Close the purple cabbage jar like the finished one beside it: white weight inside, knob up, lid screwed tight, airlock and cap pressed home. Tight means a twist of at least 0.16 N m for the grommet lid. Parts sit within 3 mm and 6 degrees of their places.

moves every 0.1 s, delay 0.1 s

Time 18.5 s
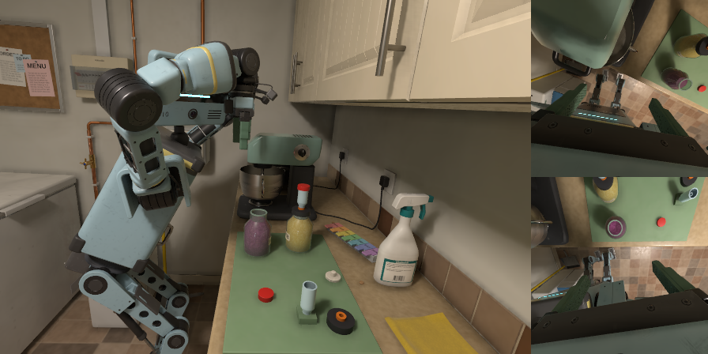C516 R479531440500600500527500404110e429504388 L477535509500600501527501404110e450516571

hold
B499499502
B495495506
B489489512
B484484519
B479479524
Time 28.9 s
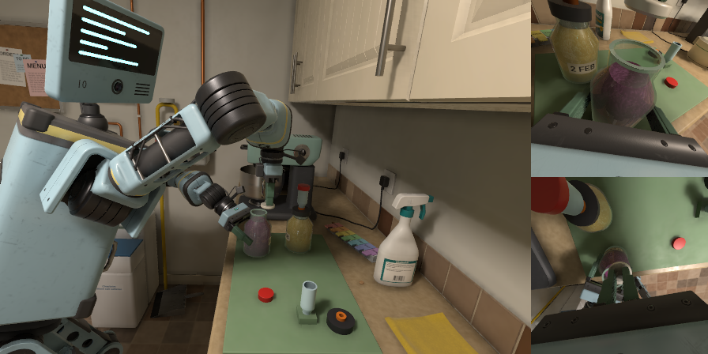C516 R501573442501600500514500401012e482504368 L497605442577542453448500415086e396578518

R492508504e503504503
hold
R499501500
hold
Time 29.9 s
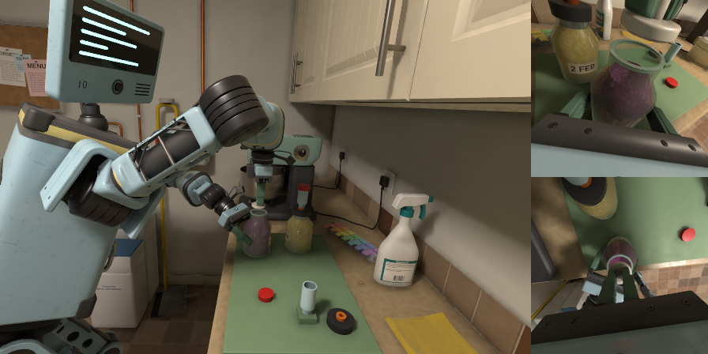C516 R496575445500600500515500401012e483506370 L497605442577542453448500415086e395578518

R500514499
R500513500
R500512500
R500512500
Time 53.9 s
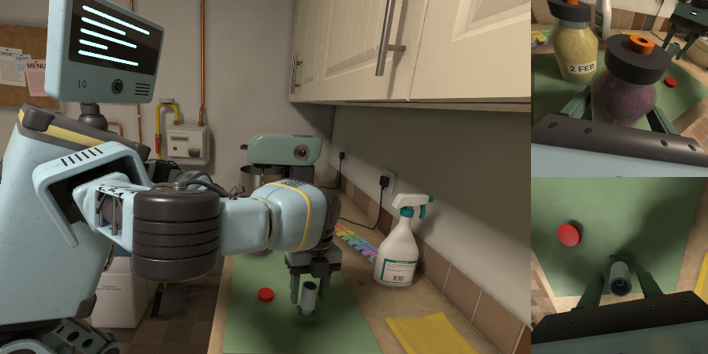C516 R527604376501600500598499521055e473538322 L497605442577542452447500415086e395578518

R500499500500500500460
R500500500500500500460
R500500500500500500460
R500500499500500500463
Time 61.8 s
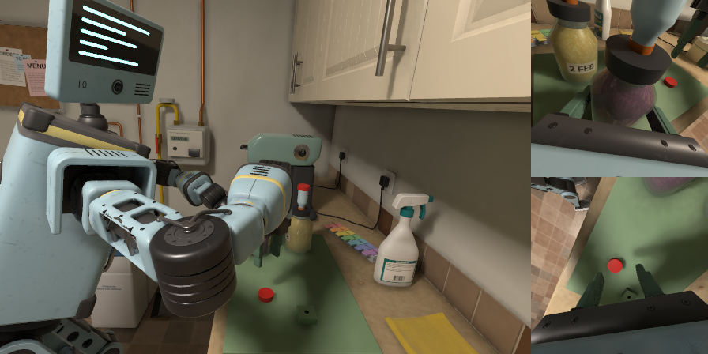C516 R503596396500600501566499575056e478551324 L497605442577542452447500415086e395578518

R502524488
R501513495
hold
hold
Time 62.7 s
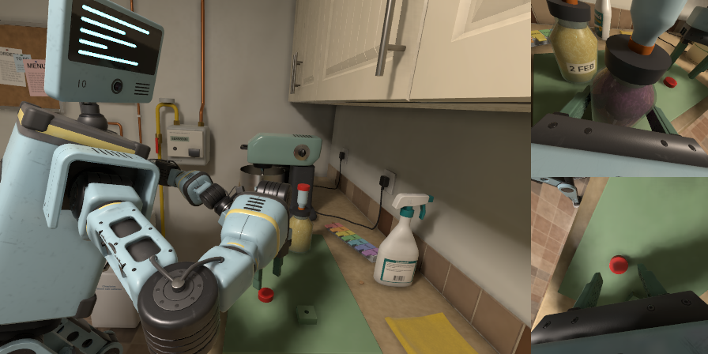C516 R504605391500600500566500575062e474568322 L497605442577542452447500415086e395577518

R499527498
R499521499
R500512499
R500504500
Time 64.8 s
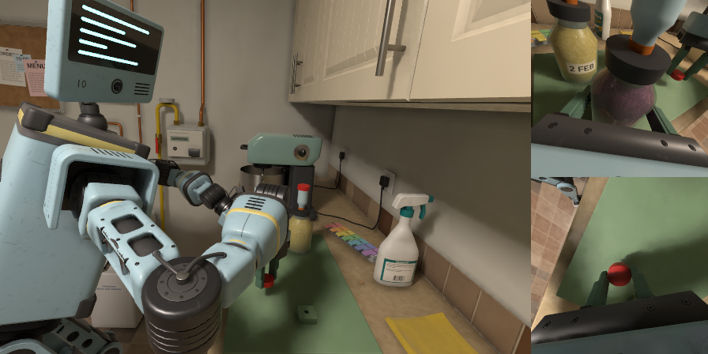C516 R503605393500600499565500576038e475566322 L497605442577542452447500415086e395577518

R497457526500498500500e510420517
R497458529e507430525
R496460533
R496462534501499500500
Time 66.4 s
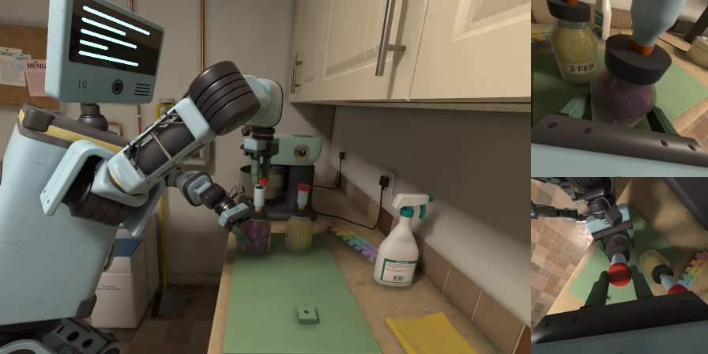C516 R495558445500600499559500581038e479500370 L497605442577542452447500415086e396578518

hold
R501503498503500504500
R502506497506500508500
R502507497506504509500
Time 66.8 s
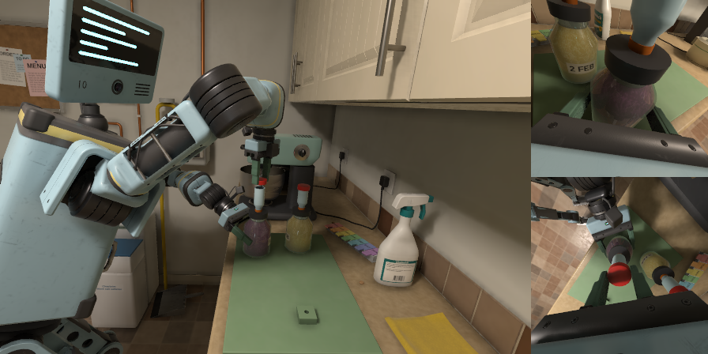C516 R495559444497600502559500581038e480502368 L497605442577542452447500415086e396578518

R501507499504508507500
R499507501501515504500
R497506502498520502500
R496504502496523500500
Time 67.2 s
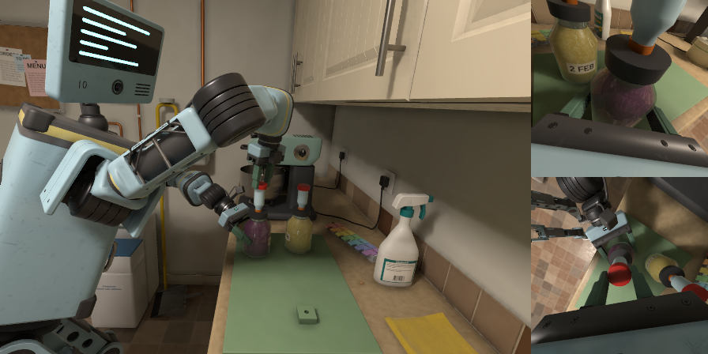C516 R495562444489599508572503570038e482505365 L497605442577542452447500415086e395578518

R497502502495525498500
R498502501495526496500e493489507
R499502500494524495500
R501501499495518495500
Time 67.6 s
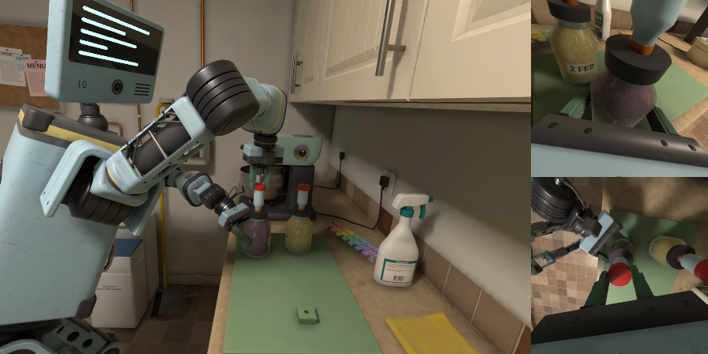C516 R495563444495600504592503539038e479500368 L497605442577542452447500415086e395578518

R501501499497512496500
R501501499498506498500
hold
R500500500
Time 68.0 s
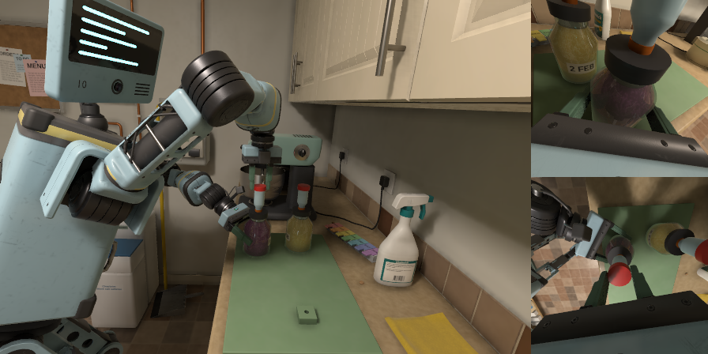C516 R495563444500600500597500524038e476497370 L497605442577542452447500415086e396578518

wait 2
R500504500
R500509500
R500513500
R500517500
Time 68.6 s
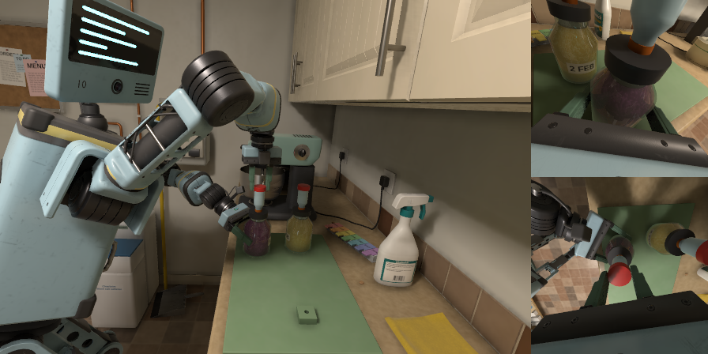C516 R495564444500600500597500524038e476497371 L497605442577542452447500415086e396577518

R500517499
hold
hold
R500514499
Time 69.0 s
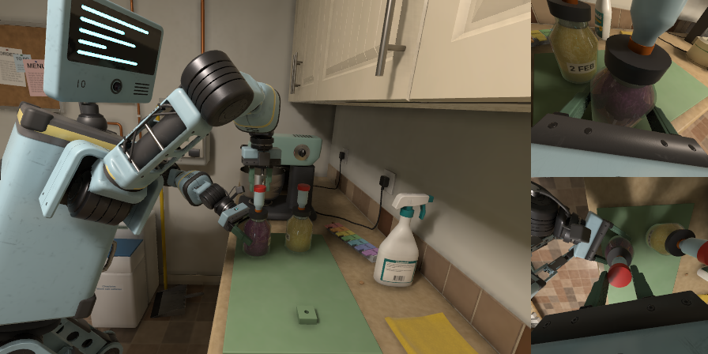C516 R495565444501600500597499524038e476497371 L497605442577542452447500415086e396577518

R500513499
R500510499
R500505499
R500501499
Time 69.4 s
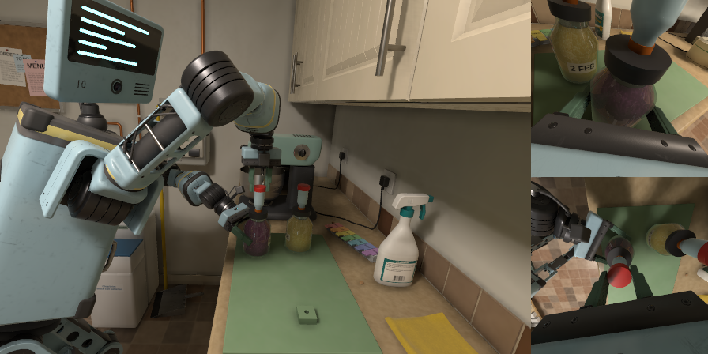C516 R495565445501600500597499524038e476497371 L497605442577542452448500415086e395578518

R500498499
hold
R500497499
hold
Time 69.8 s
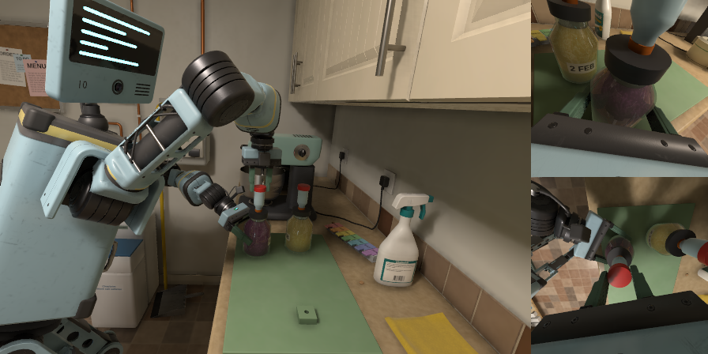C516 R495565444500600500597500524038e476497371 L497605442577542452447500415086e396578518

hold
R499498500500500501521 L499500500500500500515
L499500500
hold
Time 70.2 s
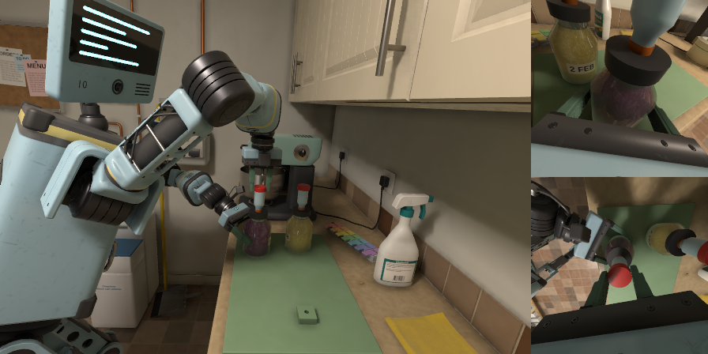C516 R495565444500600500597500524038e476497370 L497605442577542452447500415099e396577518

hold
hold
hold
R500499500 L499500501
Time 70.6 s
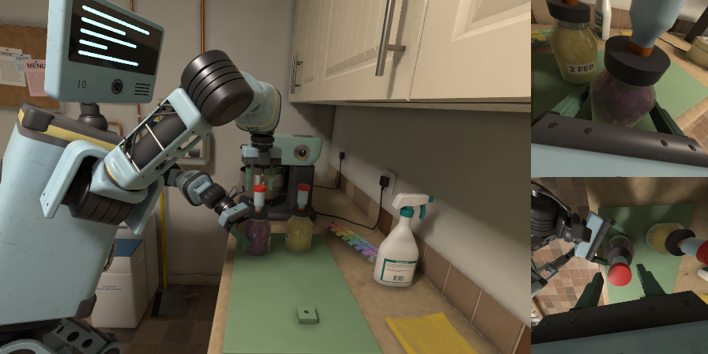C516 R495564444500600500597500524059e476497370 L497605442577542452447500415101e396577518

R501491500 L492498506
R499482498 L482495511
R493481489500498500500e495498486 L475493516e482500523
R487485478500497500500e495501474 L472491518e479498526
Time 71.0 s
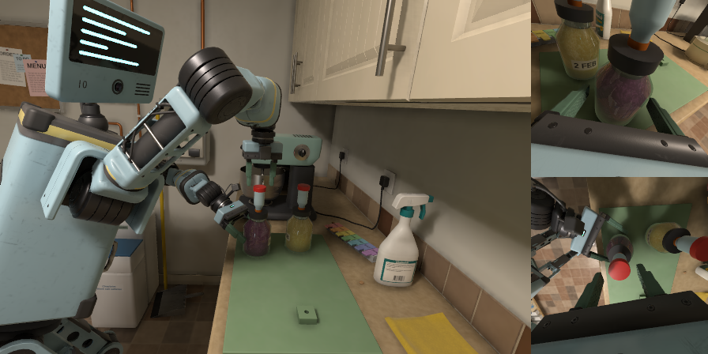C516 R494558442500600500597500525059e475495368 L490603446577542452447500415101e391578524

R482490467500497500500e493504465 L471489519e477497526
R480494462499496500500e491507460 L471489518e477496525
R480495463499496500500e492510461 L476490515e481495520
R481496466500496501500 L483493511e486496513
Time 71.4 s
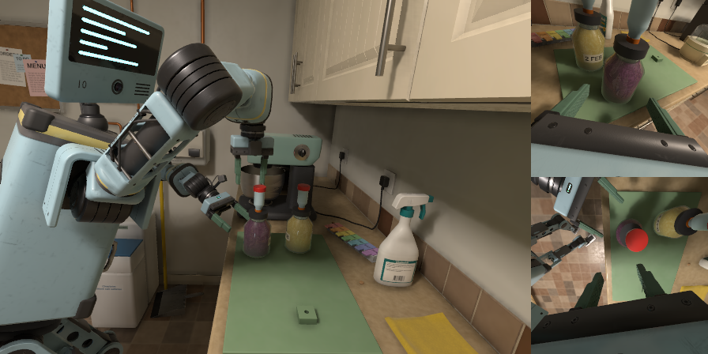C516 R487555429500600500596500530059e472497356 L479599453577542452447500415101e383577532

R485497473500497501500 L491496505e492497507
R490498481 L497499501500500500500e497499502
R495499491499499500500
hold
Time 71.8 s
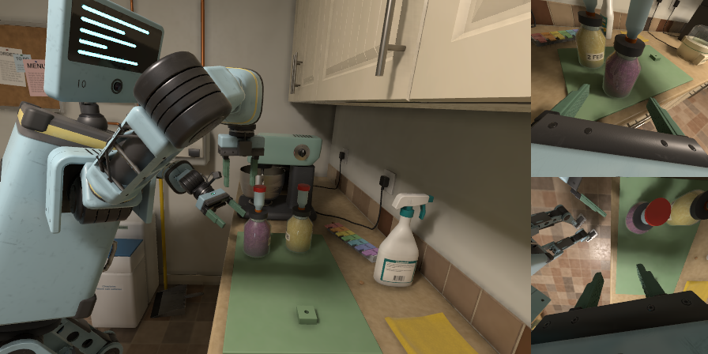C516 R481553418500600500594500533059e470502342 L476597455577542452447500415101e379576536

hold
hold
hold
hold
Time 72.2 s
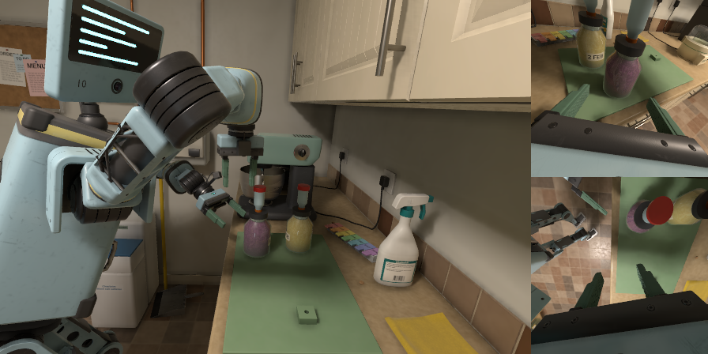C516 R481554418500600500594500533059e470502342 L476598455577542452447500415101e379576536

hold
hold
hold
hold
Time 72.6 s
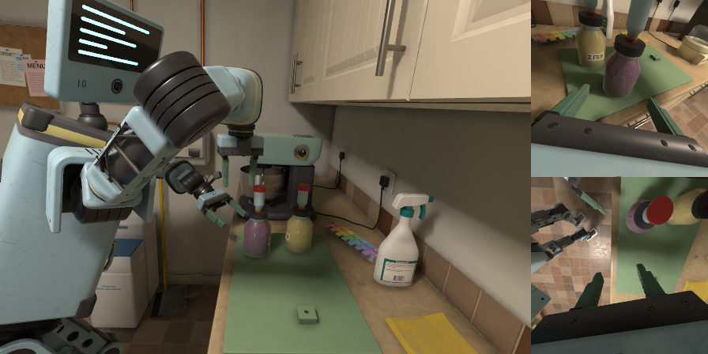C516 R481554418500600500594500533059e470502342 L476598455577542452447500415101e379576536

hold
hold
hold
hold
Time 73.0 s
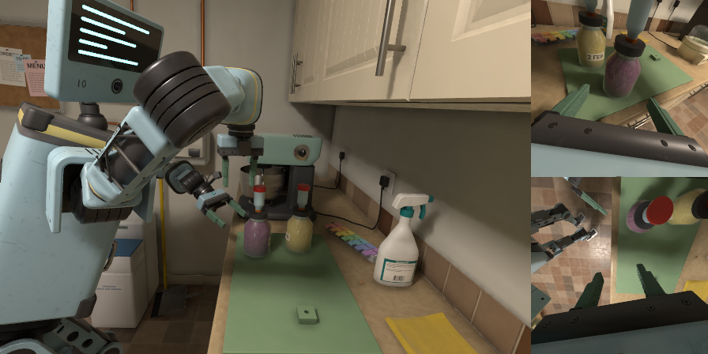C516 R481554418500600500594500533059e470502342 L476598455577542452447500415101e379576536

done
